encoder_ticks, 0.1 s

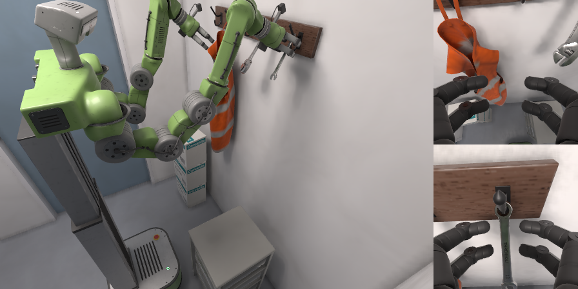R joints 5 69 51 40 144 119 -131, 732 -231 1627, 89 0 -46, -1 -100 -2, 36, tips 18 -27 131, 18 25 130, -18 25 131, -18 -25 131. L joints -17 52 95 17 54 -156 156, 572 99 1588, 75 -2 -66, -8 -99 -7, 44, tips 18 31 130, 18 -30 130, -18 -30 130, -18 30 130. Torso joints 830. Camera 83 -819 1824, 41 67 -62, 87 -50 2
2100,2830,2630,2499,3685,3404,558,36,18,-27,131,18,25,130,-18,25,131,-18,-25,131,1852,2639,3130,2239,2658,276,3828,44,18,31,130,18,-30,130,-18,-30,130,-18,30,130,830

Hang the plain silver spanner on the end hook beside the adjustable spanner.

2100,2830,2630,2499,3685,3404,558,47,18,-32,132,18,31,130,-18,32,130,-18,-32,131,1852,2639,3130,2239,2658,276,3828,44,18,30,130,18,-30,130,-18,-30,130,-18,30,130,830
